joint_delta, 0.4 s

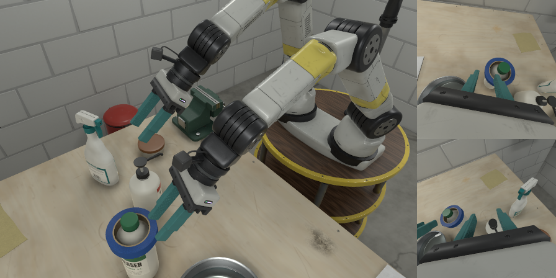R joints -32 22 -24 88 -29 34 40, 762 -107 306, 69 -15 -71, -20 -98 1, 56. L joints -19 37 -27 69 27 39 -30, 849 112 244, 62 -16 -77, -25 -97 0, 41. Camera 989 445 791, -46 -58 -67, -79 62 1

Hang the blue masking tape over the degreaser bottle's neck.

R501501500499500499500500 L471394487620468487492509
